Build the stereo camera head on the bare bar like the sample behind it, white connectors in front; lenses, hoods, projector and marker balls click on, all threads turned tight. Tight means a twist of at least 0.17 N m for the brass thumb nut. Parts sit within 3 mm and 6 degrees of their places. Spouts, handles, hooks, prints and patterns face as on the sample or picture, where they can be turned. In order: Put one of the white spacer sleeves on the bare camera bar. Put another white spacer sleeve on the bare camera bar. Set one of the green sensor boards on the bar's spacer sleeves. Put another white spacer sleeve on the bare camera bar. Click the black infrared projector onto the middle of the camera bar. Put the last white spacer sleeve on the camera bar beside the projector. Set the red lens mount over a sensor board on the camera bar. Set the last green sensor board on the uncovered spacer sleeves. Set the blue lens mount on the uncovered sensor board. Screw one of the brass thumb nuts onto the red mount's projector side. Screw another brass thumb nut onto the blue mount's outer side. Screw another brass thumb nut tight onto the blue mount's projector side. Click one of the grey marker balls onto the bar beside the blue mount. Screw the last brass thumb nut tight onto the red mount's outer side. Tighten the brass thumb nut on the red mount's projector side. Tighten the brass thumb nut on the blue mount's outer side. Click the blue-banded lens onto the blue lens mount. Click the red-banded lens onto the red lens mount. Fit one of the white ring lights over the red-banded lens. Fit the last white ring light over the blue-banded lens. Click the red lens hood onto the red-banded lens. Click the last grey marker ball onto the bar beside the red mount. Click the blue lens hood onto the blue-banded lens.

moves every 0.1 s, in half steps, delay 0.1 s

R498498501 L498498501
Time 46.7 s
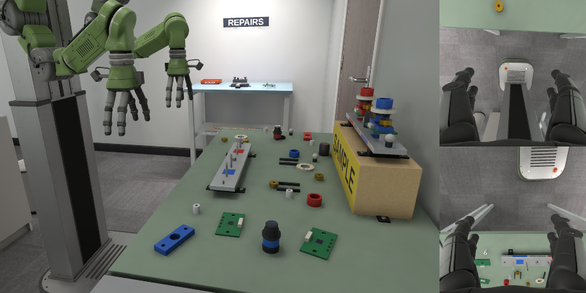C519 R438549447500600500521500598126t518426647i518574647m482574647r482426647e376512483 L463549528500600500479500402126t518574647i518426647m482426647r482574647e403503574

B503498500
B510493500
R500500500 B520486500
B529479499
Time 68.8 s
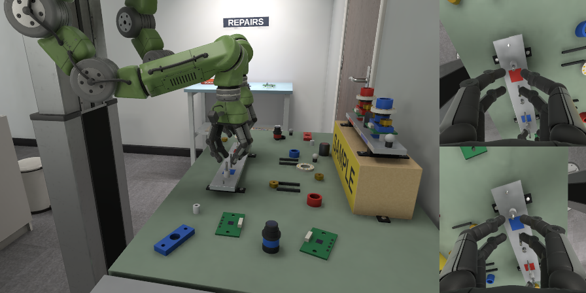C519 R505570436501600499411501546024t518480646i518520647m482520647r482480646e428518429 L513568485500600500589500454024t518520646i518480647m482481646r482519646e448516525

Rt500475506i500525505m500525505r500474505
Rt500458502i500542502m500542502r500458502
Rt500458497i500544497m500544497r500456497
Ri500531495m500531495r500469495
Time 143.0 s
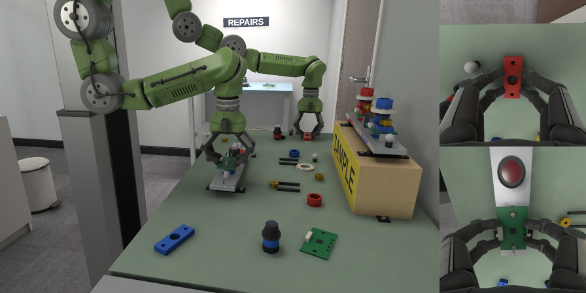C519 R505577440501600503598500478038t518471632i518524629m482529631r482471631e428527440 L586587537500600500597500474025t519520646i518479646m482479646r482520646e511505536

R498506500m500499500r500501500 L498494500
Rt500499500i500501500m500501500r500499500 L498484498
Rt500498500i500502500r500498500 L495464497
R498498498t500497500i500503500m500502500r500497500 L490446494
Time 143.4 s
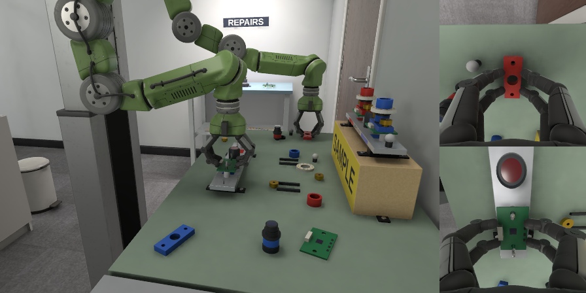C519 R505578440501600503598500478039t518470632i518525629m482530631r482471631e428528440 L586583537500600500597500474025t519520646i518479646m482479646r482520646e510504536

Rt500496501i500506502m500505503r500496502 L478428484
R498496498t500496502i500508504r500495503 L463418471
R498484498t500498502i500507504e502502500 L443424455e446490485
R500470498500496498500i500505504m500502502r500498502e504504499 L426440445500498500500e435494484
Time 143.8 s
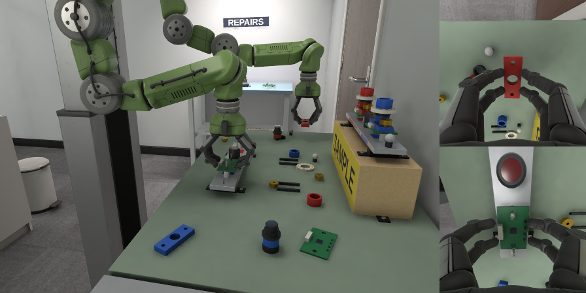C519 R505577440501600503598500478051t518465634i518533632m482534634r482466634e428528440 L579568531501600500597499474025t519520646i518479646m482479646r482520646e501503534

R504454489500486500500t500499502 L419462438
R511448477500474500500r500499501 L416482435
R525464458500450500500 L414494433
R536484439498428500500 L414500433498498502500
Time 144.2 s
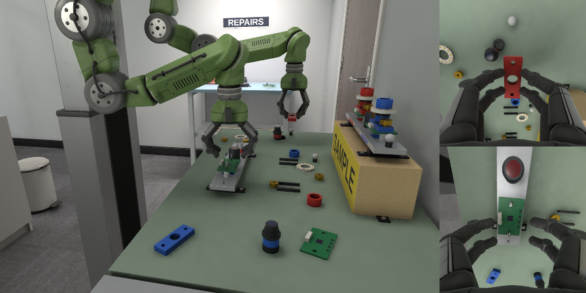C519 R507568435501600503600499499055t518465636i518535635m482536635r482464635e433527440 L561562518502600500597498475025t519520646i518479646m482479646r482520646e484505531

R543496427498414500500 L414502433
R546498422498408500500 L414502433
R546498420498406500500 L413500431500498500500
R546498420498406498500 L413500431
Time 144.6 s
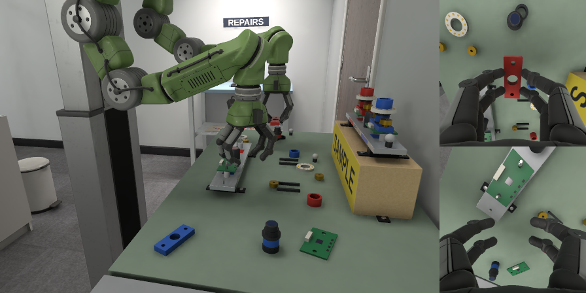C519 R516567421499600503585500553055t518464636i518535635m482536635r482464635e443525438 L546562505502600500597498476025t519520646i518479646m482479646r482520646e474507531

R546498420498404498500 L414500433
R546498422498404498500 L414500435
R546498422497406497500 L416500437
R546500422497406497500 L419502438498498500500
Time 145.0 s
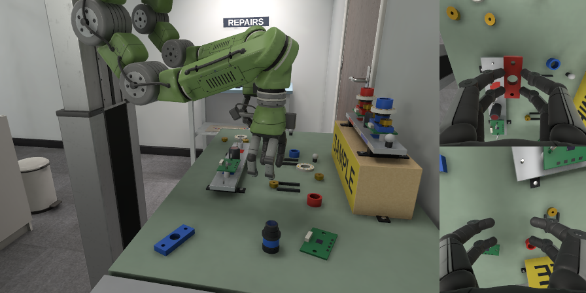C519 R526567404498600501531499595055t518464636i518535635m482536635r482464635e456521432 L528562491502600501597498477025t519520646i518479646m482479646r482520646e464508533

R546500420497404497500 L431502448
R548504420498404498500 L446502461
R546522422500406498500 L468500476
R547544424499408496500 L483500489
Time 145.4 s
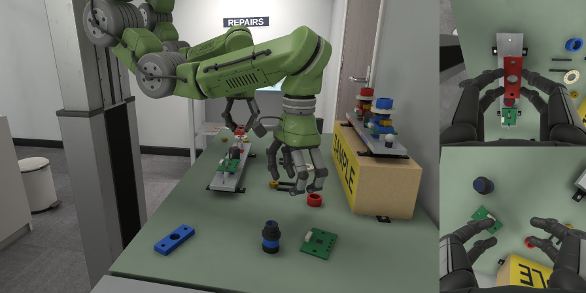C519 R536568386498600500463499593055t518464636i518535635m482536635r482464635e468516424 L515562481503600500597497478025t519520646i518479646m482479646r482520646e460509536

R541564434499416496500
R533570446497432497500 L496500501
R521556467497456497500
R511532485499476496500
